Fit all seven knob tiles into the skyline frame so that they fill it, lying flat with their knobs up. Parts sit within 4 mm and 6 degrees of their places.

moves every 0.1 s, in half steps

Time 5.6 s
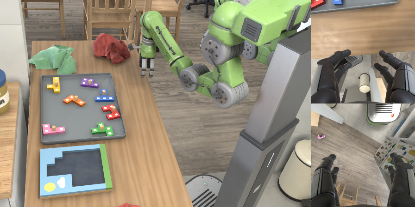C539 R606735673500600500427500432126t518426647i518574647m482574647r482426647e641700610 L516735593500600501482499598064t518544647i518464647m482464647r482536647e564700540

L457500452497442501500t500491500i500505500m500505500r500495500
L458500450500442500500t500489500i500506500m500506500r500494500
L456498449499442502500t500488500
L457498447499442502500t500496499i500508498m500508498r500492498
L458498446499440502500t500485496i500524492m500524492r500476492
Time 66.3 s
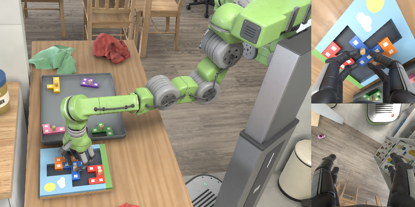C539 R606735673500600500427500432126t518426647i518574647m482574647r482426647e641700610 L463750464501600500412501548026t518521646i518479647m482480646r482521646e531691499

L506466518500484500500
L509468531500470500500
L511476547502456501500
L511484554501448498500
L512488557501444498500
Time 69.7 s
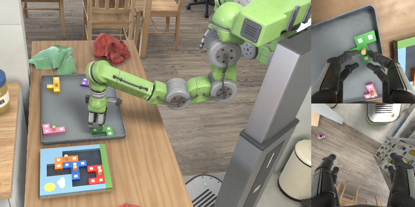C539 R606735673500600500427500432126t518426647i518574647m482574647r482426647e641700610 L473753518500600500493500400018t518517646i518483647m482482646r482518646e548709522

L501516498t500495500i500505500m500504500r500496500
L501510498i500505500m500504500r500496500
Lt500495500i500506500m500504500r500496500
L503500499t500501500i500501500m500504501r500496501
Lt500501500m500504500r500496500
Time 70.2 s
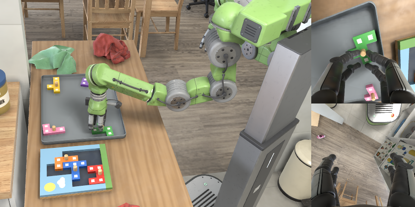C539 R606735673500600500427500432126t518426647i518574647m482574647r482426647e641700610 L473755517500600500492500400012t518514647i518486648m482487647r482512647e548711522

Lm500505500r500495500
Lm500506500r500494500
Lr500495500
Lm500505500r500495500
Lt500492497i500512495m500508495r500492495
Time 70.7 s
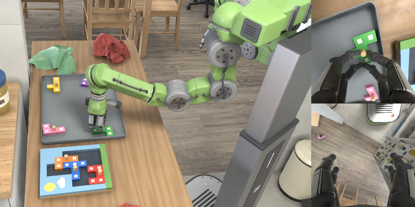C539 R606735673500600500427500432126t518426647i518574647m482574647r482426647e641700610 L473755517500600500492500400012t518514647i518486647m482493647r482507647e548711522

Lt500485494i500521490m500518490r500483490
Lt500481491i500528486m500524485r500476485
L503492499i500526486
L503486499t500482491
L503480499i500526487
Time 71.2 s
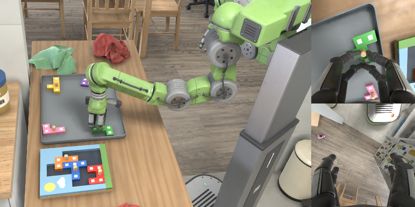C539 R606735673500600500427500432126t518426647i518574647m482574647r482426647e641700610 L473754517500600500492500400008t518512646i518488646m482495645r482505645e548710522

L503476499
L502476501
L502482501
L501488498
hold
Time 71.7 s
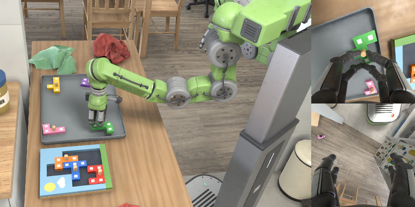C539 R606735673500600500427500432126t518426647i518574647m482574647r482426647e641700610 L473749517500600500492500400008t518512646i518488646m482495645r482505645e547708522

hold
hold
L503488499
L501478494500504500500
L500470481500516500500
L498468466500528500500
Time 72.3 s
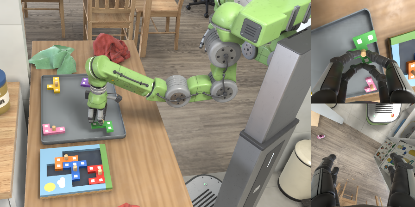C539 R606735673500600500427500432126t518426647i518574647m482574647r482426647e641700610 L473746516500600500487500401008t518512646i518488646m482495645r482505645e547705521

L497472451498540499500
L495478440498550499500
L495484433500556500500
L495488429500558500500
L498494428498560499500
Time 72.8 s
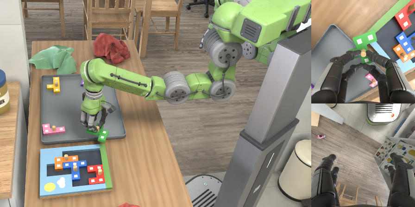C539 R606735673500600500427500432126t518426647i518574647m482574647r482426647e641700610 L471741500500600500444500417008t518512646i518488646m482495645r482505645e544697516

L499496426498560499500
L499496426499560502500
L500496425499560502500
L502498426497560501500
L502500426497560501500
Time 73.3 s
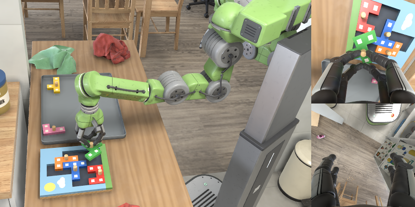C539 R606735673500600500427500432126t518426647i518574647m482574647r482426647e641700610 L470740479501600499408500460008t518512646i518488646m482495645r482505645e540692508

L502502426499558502500
L502502428499554502500
L502502440497546501500
L502504452497536501500
L502508466499526502500
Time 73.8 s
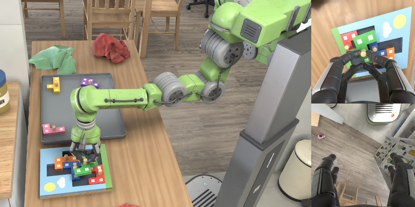C539 R606735673500600500427500432126t518426647i518574647m482574647r482426647e641700610 L470742462500600499400501506008t518512646i518488646m482495645r482505645e537688500

L503508480499516502500
L504508493
L504504498
hold
hold
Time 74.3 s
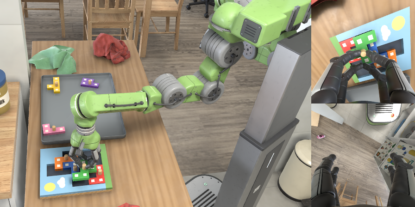C539 R606735673500600500427500432126t518426647i518574647m482574647r482426647e641700610 L470744459500600498401500513008t518512646i518488646m482495645r482505645e536689499

L502498501
hold
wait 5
L503504499
L503512499
L503518499
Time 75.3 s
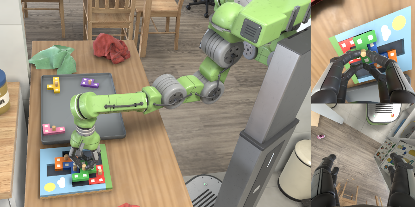C539 R606735673500600500427500432126t518426647i518574647m482574647r482426647e641700610 L470745459500600498401500513008t518512646i518488646m482495645r482505645e536690499

L503520499
L503518499
L504514500
L504510500
L503510499
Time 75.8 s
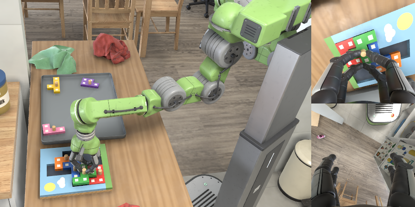C539 R606735673500600500427500432126t518426647i518574647m482574647r482426647e641700610 L470750459500600498401500513008t518512646i518488646m482495645r482505645e537692499

L503510499
L503508499
L503506499500502500500
L503504499
hold
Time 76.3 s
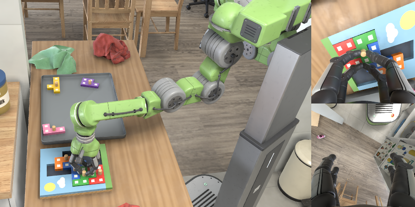C539 R606735673500600500427500432126t518426647i518574647m482574647r482426647e641700610 L470753459500600498401500514008t518512646i518488646m482495645r482505645e537694499

L503498499
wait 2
L503500499t500486494i500520491m500518491r500482491
Lt500495498i500507497m500506497r500494497
Lt500501500i500499500m500499500r500501500
Lt500501500i500499500m500499500r500501500
L503498499t500502500i500499500m500498500r500502500
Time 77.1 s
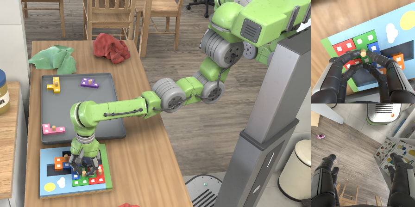C539 R606735673500600500427500432126t518426647i518574647m482574647r482426647e641700610 L470753459500600498401500514012t518514647i518486647m482492646r482507646e537694499

Lt500502500i500498500m500498500r500502500
Lt500505500i500495500m500493500r500507500
Lt500505500m500491501r500509501
Lt500502500i500497500r500508501
Lt500499500
L504490500t500502500i500497500m500494500r500507500
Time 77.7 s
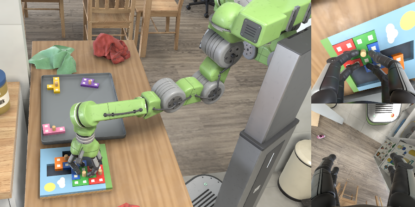C539 R605735673500600500427500432126t518426647i518574647m482574647r482426647e641700610 L470753459500600498401500514020t518518647i518482647m482484647r482516647e536694499

L503480502t500503500
L496470510500498500500i500497500
L487460520500496500500
L471464543500494500500m500499500
L455474569502492501500
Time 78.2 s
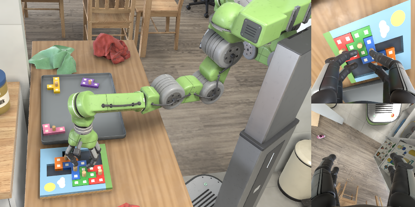C539 R606735673500600500427500432126t518426647i518574647m482574647r482426647e641700610 L466746464500600498401500511026t518521647i518479647m482479646r482522646e534690501

L445482581502488501500
L441488588500488500500
L439492590500488500500
L439496590502486501500
L441498588503486502500
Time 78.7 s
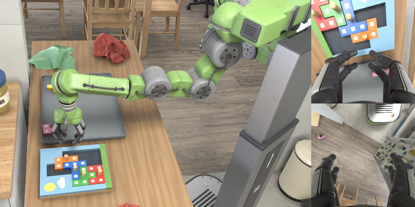C539 R605735673500600500427500432126t518426647i518574647m482574647r482426647e641700610 L449743487501600499400501499027t518521647i518479647m482479647r482522646e523688508

L441500588502488501500
L442502586502488501500
L444506583501488503500
L452512569501490503500
L462516557502492504500
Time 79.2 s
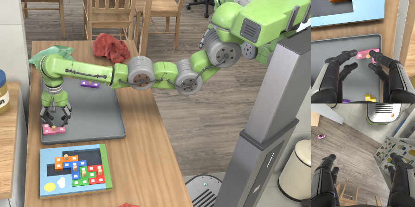C539 R605735673500600500427500432126t518426647i518574647m482574647r482426647e641700610 L434745510501600499401501488027t518521647i518479647m482479647r482522646e510685517

L479518534
L490518515501498503500
L500512504
L503506499
L503502499
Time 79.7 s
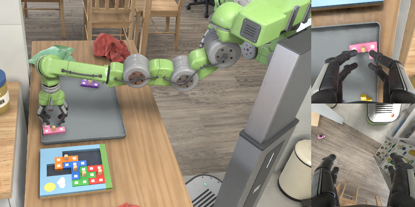C539 R606735673500600500427500432126t518426647i518574647m482574647r482426647e641700610 L430750515500600500401500486027t518521647i518479647m482479647r482522646e507685519

L503500499
hold
hold
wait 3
L503504499t500495500i500506500m500505500r500495500
L503512499
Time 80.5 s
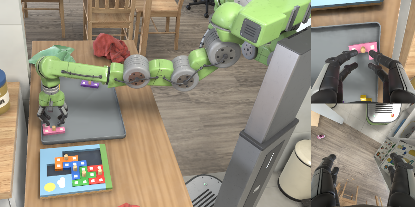C539 R606735673500600500427500432126t518426647i518574647m482574647r482426647e641700610 L430751515500600500401500486022t518519647i518481647m482480647r482520646e507686519

L504518498t500495500m500505500
L506520499t500495500i500506500m500505500r500495500
L503516499t500495500i500506500m500505500r500495500
L503510499t500495500i500506500m500505500
Lt500499500i500501499m500505500r500495500
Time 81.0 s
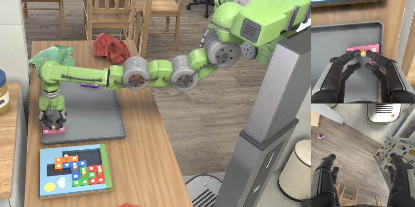C539 R606735673500600500427500432126t518426647i518574647m482574647r482426647e641700610 L430756514500600500401500486011t518513647i518487648m482488647r482513646e507688519

Lm500505500r500495500
Lt500500499m500505500r500495500
Lm500505500r500495500
Lm500505500r500495500
Lt500496499i500505498m500504498r500496498
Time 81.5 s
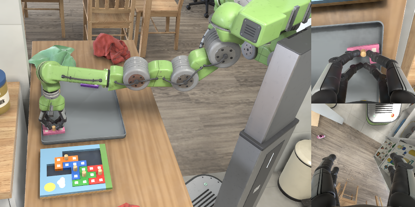C539 R606735673500600500427500432126t518426647i518574647m482574647r482426647e641700610 L430756514500600500401500486012t518514647i518486647m482493647r482507647e507688519

Lt500489496i500515494m500513493r500487493
Lt500483492i500523489m500522487r500479487
Lt500482491i500526487m500524486r500477486
Lr500477487
L503492499
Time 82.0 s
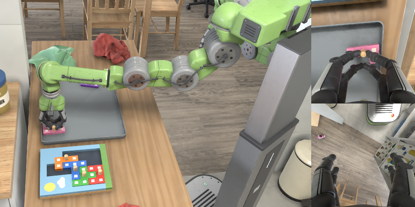C539 R606735673500600500427500432126t518426647i518574647m482574647r482426647e641700610 L430756514500600500401500486008t518512646i518488646m482495645r482505645e507688519

L503484499
L504476500
L504474500
L504476500
L504482500
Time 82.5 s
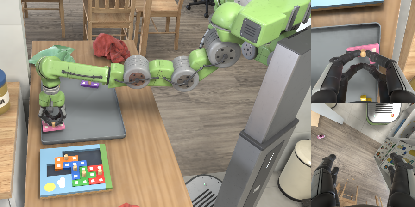C539 R606735673500600500427500432126t518426647i518574647m482574647r482426647e641700610 L430750515500600500401500486008t518512646i518488646m482495645r482505645e508686519

L503490499
hold
hold
hold
L504488500
L505478496
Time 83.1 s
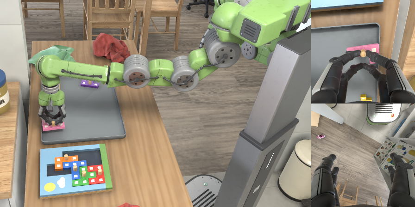C539 R605735673500600500427500432126t518426647i518574647m482574647r482426647e641700610 L430749514500600500401500486008t518512646i518488646m482495645r482505645e507686519

L510468480500502500500
L515462460
L523466437500502500500
L530474415500502500500
L534484401500504500500
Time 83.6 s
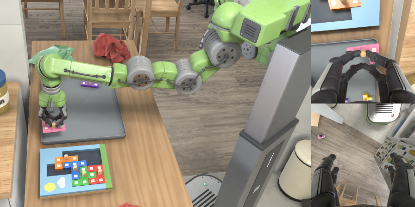C539 R606735673500600500427500432126t518426647i518574647m482574647r482426647e641700610 L434741501500600500401500488008t518512646i518488646m482495645r482505645e511684513

L535490395500504500500
L538496394500504500500
L537498396
L534502404498504499500
L530504410
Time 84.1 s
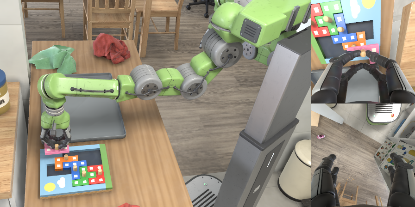C539 R606735673500600500427500432126t518426647i518574647m482574647r482426647e641700610 L443741473499600500400499491008t518512646i518488646m482495645r482505645e516683500

L527506427500502500500
L519508446
L511512471
L505510492
hold
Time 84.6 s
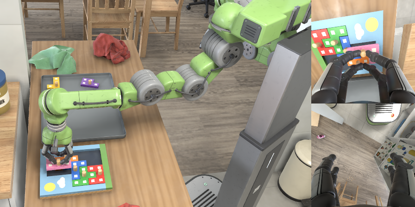C539 R606735673500600500427500432126t518426647i518574647m482574647r482426647e641700610 L447744461500600501400500492008t518512646i518488646m482495645r482505645e517684494

hold
L503498499
hold
hold
hold
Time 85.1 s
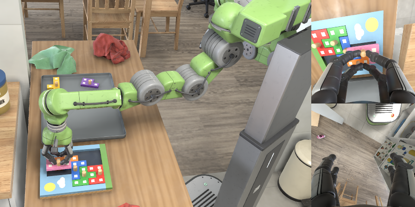C539 R606735673500600500427500432126t518426647i518574647m482574647r482426647e641700610 L447744461500600501400500492008t518512646i518488646m482495645r482505645e517684494

hold
hold
L504504500
L504512500
L503518499
L503520499
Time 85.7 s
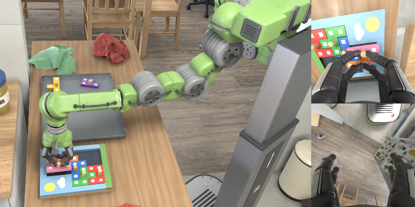C539 R606735673500600500427500432126t518426647i518574647m482574647r482426647e641700610 L447747461500600500400500492008t518512646i518488646m482495645r482505645e517685494

L503518499500502500500
L503514499
L503510499
L504510500
L503508502
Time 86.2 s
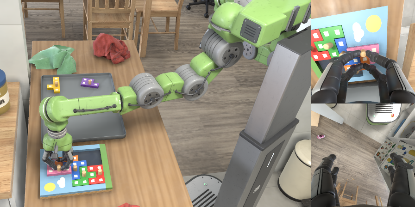C539 R606735673500600500427500432126t518426647i518574647m482574647r482426647e641700610 L447751461500600500400500493008t518512646i518488646m482495645r482505645e517687494

L502508501
L503506499
L503504499
L503502499
hold
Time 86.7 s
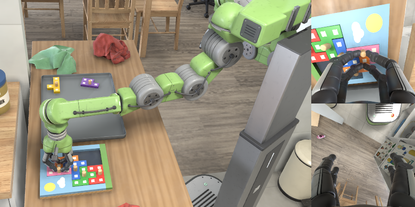C539 R606735673500600500427500432126t518426647i518574647m482574647r482426647e641700610 L447753461500600500400500493008t518512646i518488646m482495645r482505645e517688494

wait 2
Lt500491496i500513494m500512494r500488494
Lt500499500i500501500m500501500r500499500
Lt500501500i500499500m500499500r500501500
Lt500502500i500499500m500499500r500501500
Lt500502499i500499499m500498499r500502499
Lt500502500i500498500m500498500r500502500
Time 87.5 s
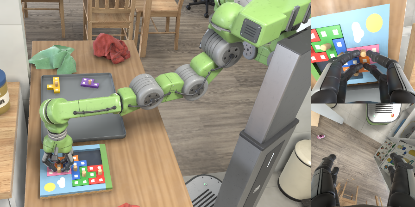C539 R606735673500600500427500432126t518426647i518574647m482574647r482426647e641700610 L447753461500600500400500493013t518515646i518486646m482493646r482508645e517688494

Lt500505500i500495500m500491500r500508500
L502496501m500490501r500509501
L502492501t500502501i500498501
L503488499
L504478500t500499500i500501500
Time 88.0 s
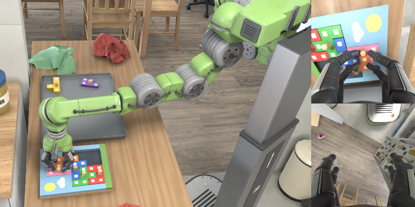C539 R606735673500600500427500432126t518426647i518574647m482574647r482426647e641700610 L447752461500600500400500493020t518518647i518482647m482483647r482517646e517688494

L504468500m500499500
L503462499r500501500
L503462499500502500500
L504470500
L504480500
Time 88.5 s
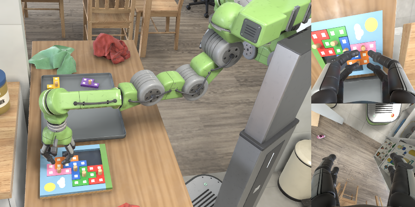C539 R606735673500600500427500432126t518426647i518574647m482574647r482426647e641700610 L447743461500600500400500494019t518518646i518483646m482482647r482518646e517684494

hold
hold
hold
B503498499
L503496499 B511494499
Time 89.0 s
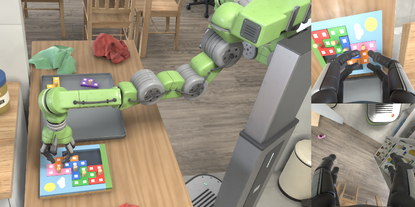C539 R606735674500600500427500432126t518426647i518574647m482574647r482426647e641700611 L447743462500600501400500494019t518518646i518483646m482482647r482518646e517683495

B523488498
B534481497
B543476496
B549473496
B551472495
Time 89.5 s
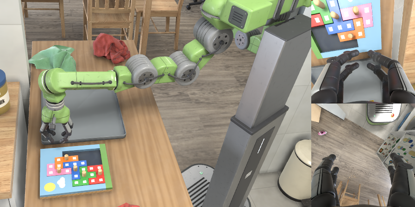C539 R601735698500600500426500433126t518426647i518574647m482574647r482426647e636700632 L440742488500600500400500495019t518518646i518483646m482482647r482518646e511683517

B549472495
B544475496
B537480497
B527485498
B515491499
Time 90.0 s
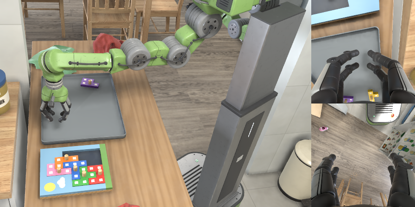C539 R598735721500600499425500434126t518426647i518574647m482574647r482426647e632700655 L434742513500600500400500497019t518518646i518483646m482482647r482518646e505683542

hold
hold
L503500495
hold
hold
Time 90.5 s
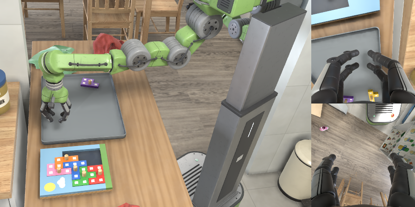C539 R598734720500600500425500434126t518426647i518574647m482574647r482426647e631700657 L434743512500600501400500497019t518518646i518483646m482482647r482518646e504683544

hold
hold
hold
hold
hold
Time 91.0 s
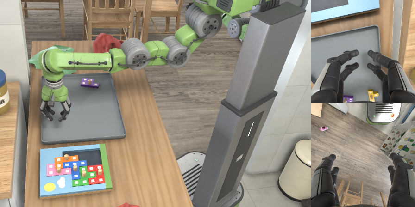C539 R598735721500600500425500434126t518426647i518574647m482574647r482426647e631700657 L434743513500600501400500497019t518518646i518483646m482482647r482518646e504683544

L499498509502498501500t500504500i500496500m500496500r500504500
L498496522502494501500
L493496541504490500500
L490498557507484500500
L485498573509478501500
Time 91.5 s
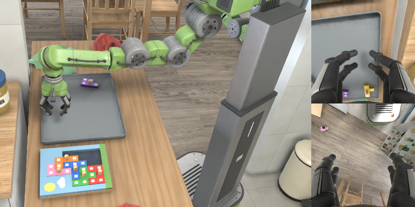C539 R598735721500600500425500434126t518426647i518574647m482574647r482426647e631700657 L431742523499600504401500487027t518522646i518479647m482478647r482522646e504684547

L481496587511474502500
L479496598512472503500
L478496604514470504500
L477496606514470504500
L478496607514470504500
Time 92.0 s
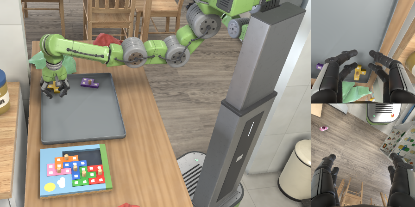C539 R598735721500600500425500434126t518426647i518574647m482574647r482426647e631700657 L424742551494599515408500460027t518522646i518479647m482478647r482522646e503690557

L478496607513470506500
L478498604512470507500
L481504599512470507500
L481508594511472509500
L486516579509476508500
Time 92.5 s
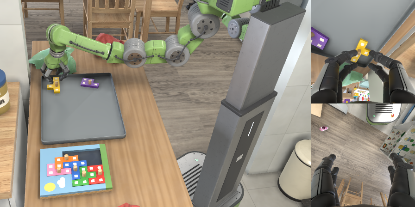C539 R598735721500600500425500434126t518426647i518574647m482574647r482426647e631700657 L417743578483596521422500437027t518522646i518479647m482478647r482522646e504697568

L489518559508482505500
L495520535507490504500
L500520514
L502512504
L502504501
